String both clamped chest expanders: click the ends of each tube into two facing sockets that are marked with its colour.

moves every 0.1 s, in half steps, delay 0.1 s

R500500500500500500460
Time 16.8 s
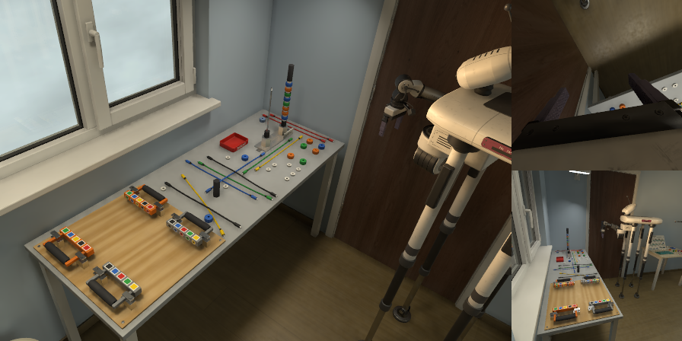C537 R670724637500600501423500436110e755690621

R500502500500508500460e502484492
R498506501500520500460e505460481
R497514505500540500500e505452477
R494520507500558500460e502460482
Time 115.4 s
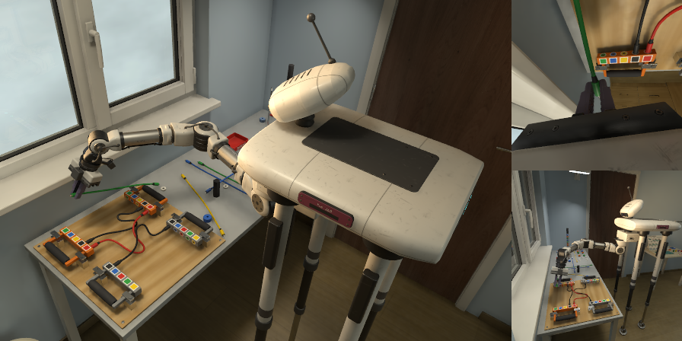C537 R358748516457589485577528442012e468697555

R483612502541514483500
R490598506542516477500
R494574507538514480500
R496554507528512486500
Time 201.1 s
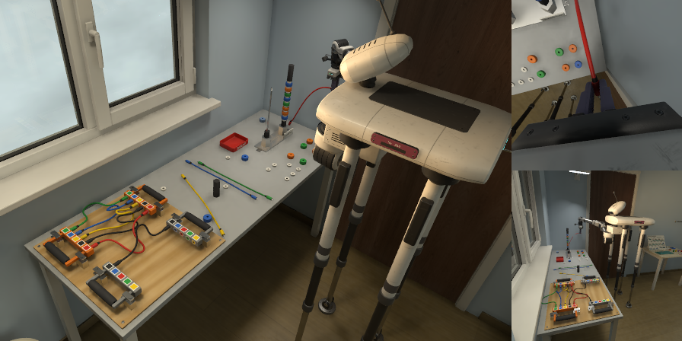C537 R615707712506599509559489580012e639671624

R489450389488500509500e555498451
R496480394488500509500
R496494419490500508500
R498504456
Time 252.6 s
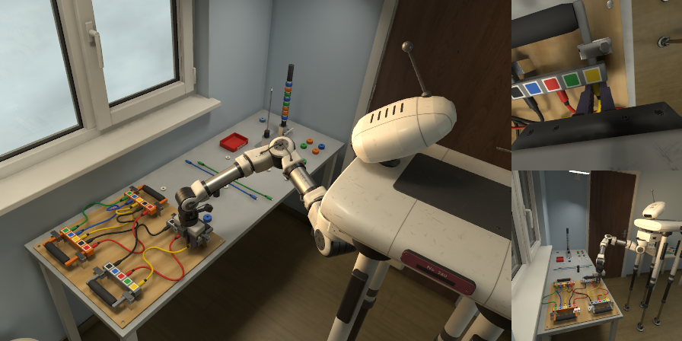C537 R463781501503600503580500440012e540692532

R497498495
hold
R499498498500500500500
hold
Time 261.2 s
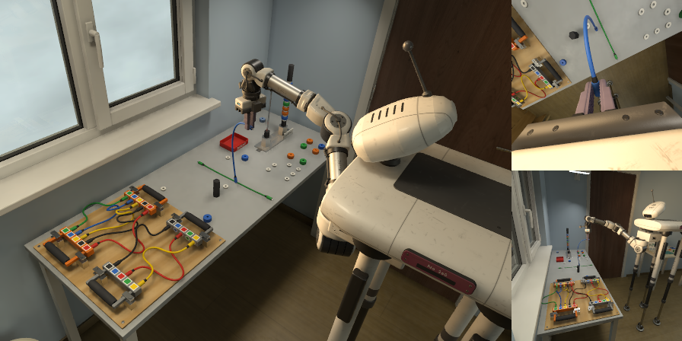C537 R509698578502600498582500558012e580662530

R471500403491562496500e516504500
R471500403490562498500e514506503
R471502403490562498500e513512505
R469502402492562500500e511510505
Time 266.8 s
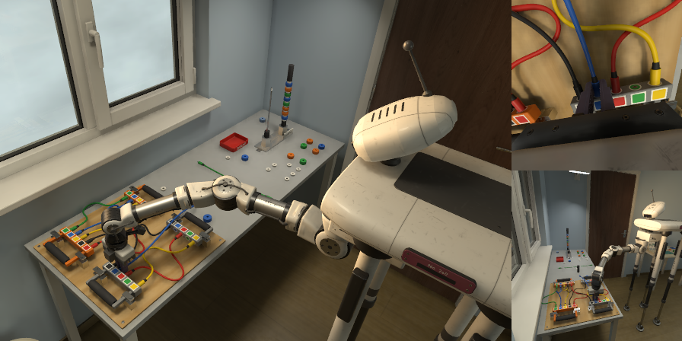C537 R409782469500600501579500439012e495704490

R505500505
hold
R503500503500500500500
hold
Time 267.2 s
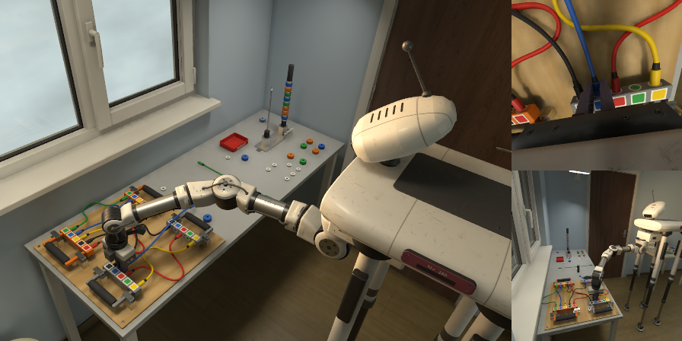C537 R409782469500600500580500440012e495704490

hold
R500500500500500500500 B500500500
R501500502
hold
hold
R500500500
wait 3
R500500500500500500510
R500500500500500500509
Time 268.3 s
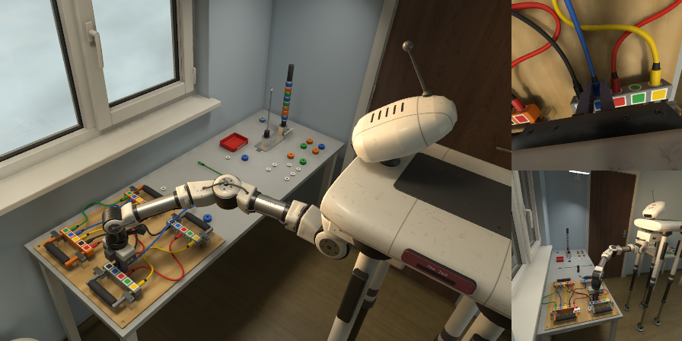C537 R409782469499600500580500440012e495704491

hold
hold
hold
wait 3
R503476505500500498500
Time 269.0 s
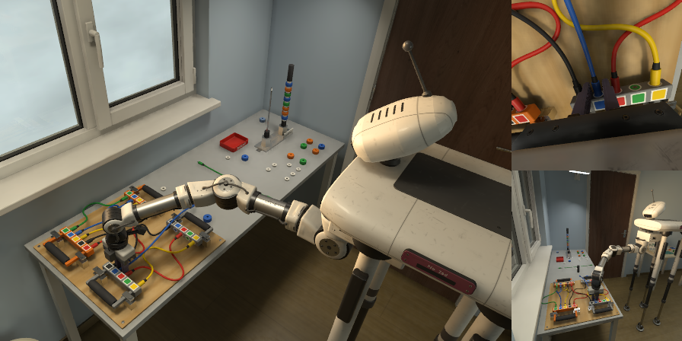C537 R409782469499600500580500440021e495704491

R510450511500500498513
R525422526500500500500
R542414541498500501500
R565422564495500503500
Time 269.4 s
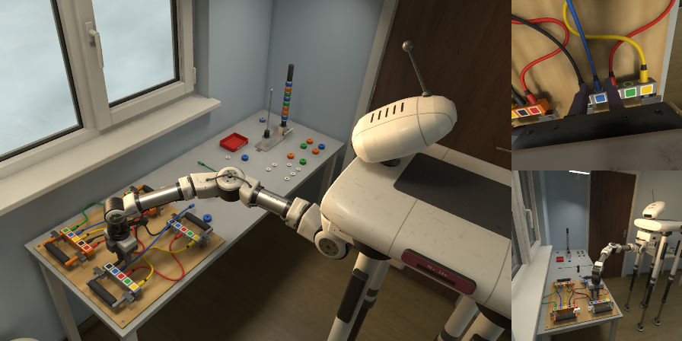C537 R412771473500600500580500440034e497699494

R582444579493500503500
R594468590493500504500
R598480591493500504500
R599492593493500504500
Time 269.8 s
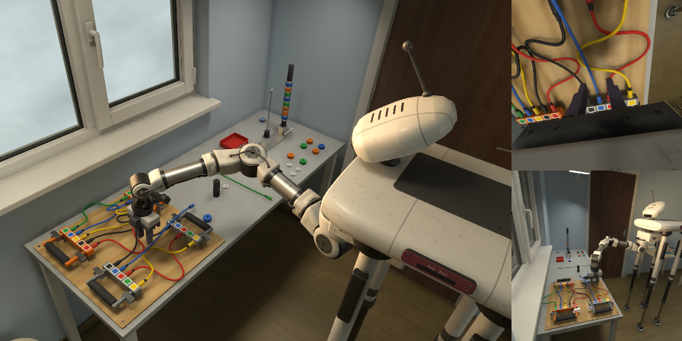C537 R429760488496600496580501440034e514688513

R599498593493498503500
R601508595493498503500
R599512593493500503500
R599518593493500504500
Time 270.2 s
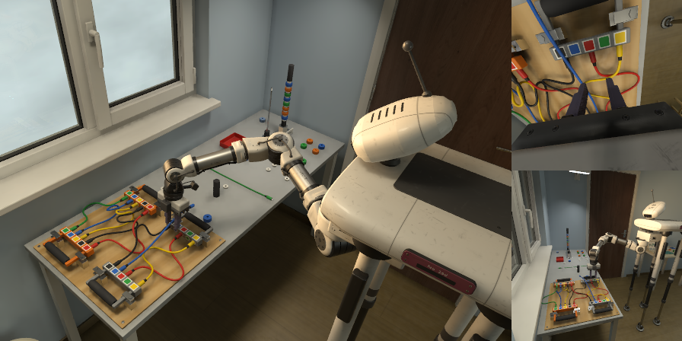C537 R452761509493599491580501440034e543685532

R598522591493500504500
R596526590493498503500e609528534
R591524585493498503500e603526524
R572520568495500503500
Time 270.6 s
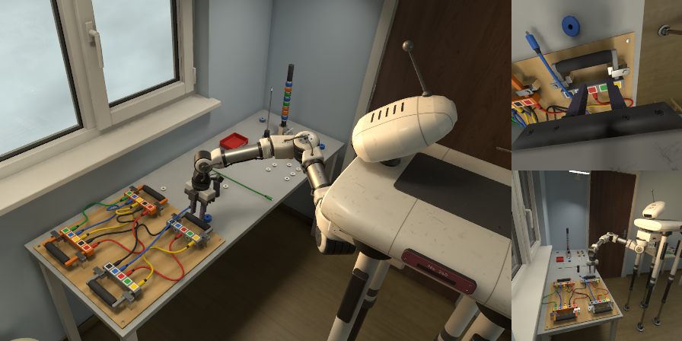C537 R471765527490599486581500441034e565690539

R553514547496500501500
R528508523
R510504511
hold
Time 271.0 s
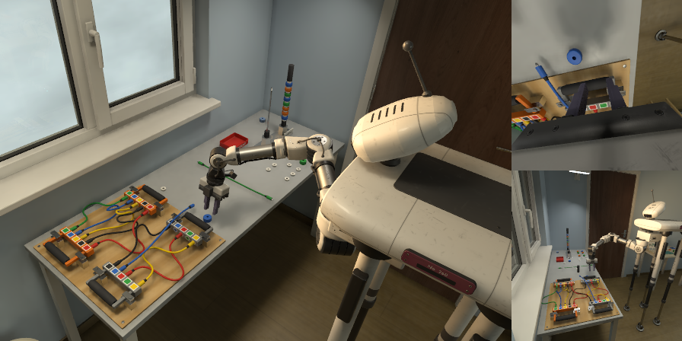C537 R478767534489598484581500441034e572691540

hold
hold
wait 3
R487508513497496503500
R472516531495492505500
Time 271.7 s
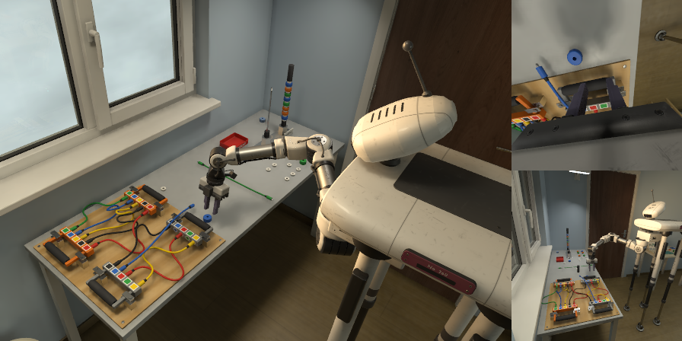C537 R477767534489598484581500442034e572692540

R453526551490486506500
R440530564488482507500
R434534573486480509500
R434536573486480509500
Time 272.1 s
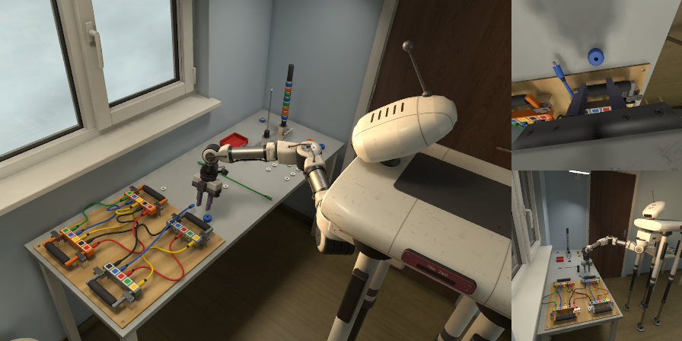C537 R466773547486596474587499451034e560702540

R438540562486482507500
R446546545488486507500
R465548519495492505500
R482542500
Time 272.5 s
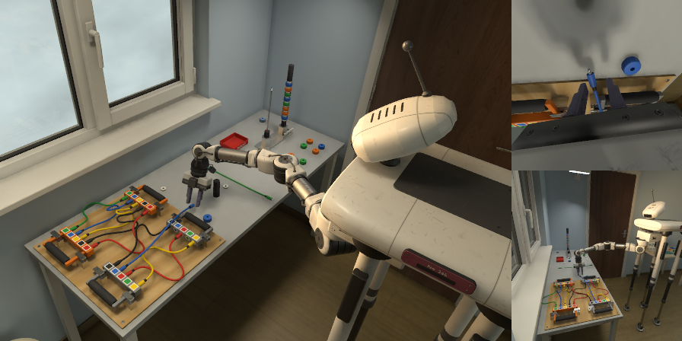C537 R456782556485592465592499460034e543713534

R494524492
R499510498
R500502500500500500500
hold
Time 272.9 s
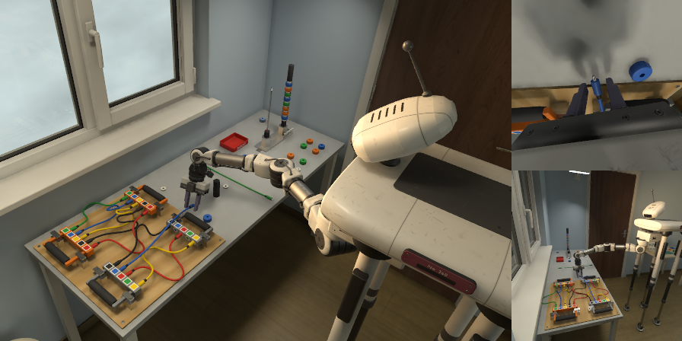C537 R455785555485593465592500460034e542715534

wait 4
R500500500500500500466
hold
hold
hold
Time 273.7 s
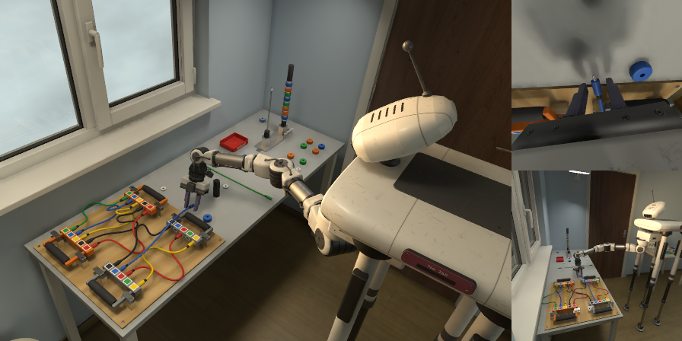C537 R455785555485593465592500460032e542715534

hold
hold
hold
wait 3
R500490500507504497500
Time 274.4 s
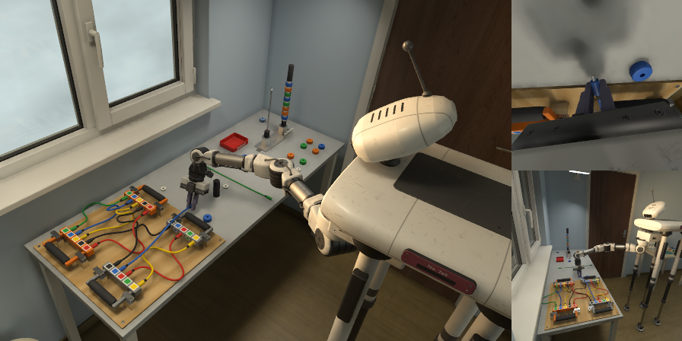C537 R455785555485593465592500460012e542715534

R499480498514510495500
R497464493521516490500
R494456488526520486500
R494452488529522482500
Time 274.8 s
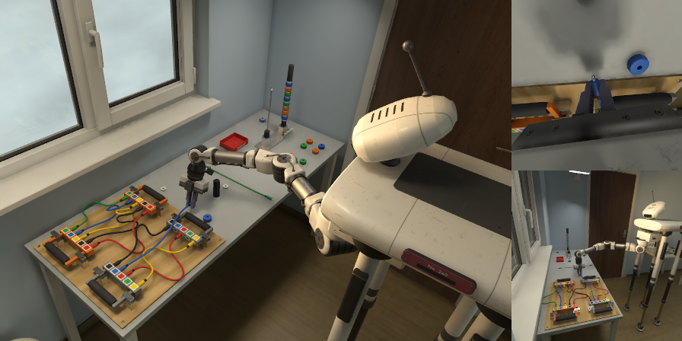C537 R454780554487596476588500453012e544710535

R492452480529522482500
R484460453524518485500
R473470420517514490500
R466486398
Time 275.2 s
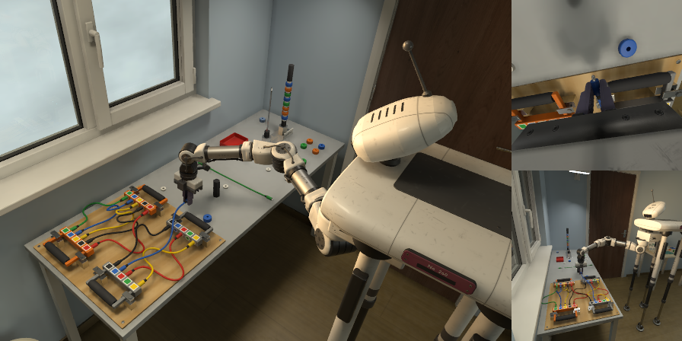C537 R452772547496600495581500441012e542697534

R464496391
R463500387
R461502386
R465518395
